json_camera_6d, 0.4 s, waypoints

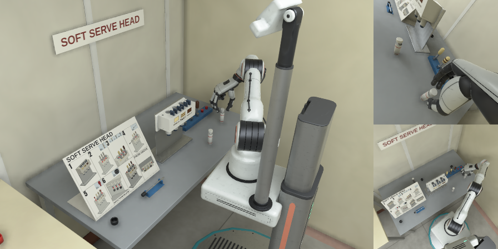R 218 -97 2090, -1 84 54, -99 5 -10, 40, tips 22 36 176, 33 97 178, 9 97 178, -14 57 94, -30 56 85. Base. Camera 1128, 1 -85 -53
{"arm": {"position": [0.218, -0.097, 2.090], "rotation": [0.110, 0.535, -0.838, -0.994, 0.049, -0.100], "gripper": 0.040, "thumb": [0.022, 0.036, 0.176], "index": [0.033, 0.097, 0.178], "middle": [0.009, 0.097, 0.178], "ring": [-0.014, 0.057, 0.094], "little": [-0.030, 0.056, 0.085]}, "base": [0.000, 0.000, 0.000]}

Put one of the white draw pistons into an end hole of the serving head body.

{"arm": {"position": [0.218, -0.097, 2.091], "rotation": [0.110, 0.535, -0.838, -0.994, 0.049, -0.100], "gripper": 0.012, "thumb": [0.022, 0.049, 0.176], "index": [0.033, 0.083, 0.178], "middle": [0.009, 0.083, 0.178], "ring": [-0.014, 0.057, 0.094], "little": [-0.030, 0.056, 0.085]}, "base": [0.000, 0.000, 0.000]}
